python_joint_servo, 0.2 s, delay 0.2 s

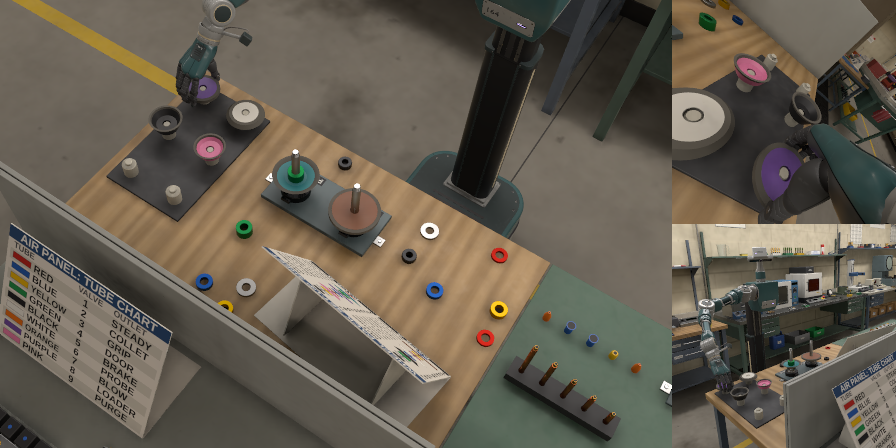R joints 60 76 -88 58 121 -30 -36, 519 -599 901, 0 0 -100, 100 -1 0, 86, tips 15 -6 125, 21 95 127, 4 94 125, -12 91 122, -28 92 108. Torso joints 787. Base. Camera 1495 430 2506, -45 -27 -85, -57 82 4
arm.servo_j([1.052, 1.328, -1.531, 1.018, 2.119, -0.523, -0.628])
arm.gripper.move(0.086)
arm.move_thumb(0.015, -0.006, 0.125)
arm.move_index(0.021, 0.095, 0.127)
arm.move_middle(0.004, 0.094, 0.125)
arm.move_ring(-0.012, 0.091, 0.122)
arm.move_little(-0.028, 0.092, 0.108)
torso.move(0.787)
base.move(0.000, 0.000, 0.000)

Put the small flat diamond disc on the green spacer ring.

arm.servo_j([1.065, 1.340, -1.531, 1.034, 2.099, -0.531, -0.609])
arm.gripper.move(0.070)
arm.move_thumb(0.014, 0.009, 0.128)
arm.move_index(0.021, 0.090, 0.127)
arm.move_middle(0.004, 0.085, 0.125)
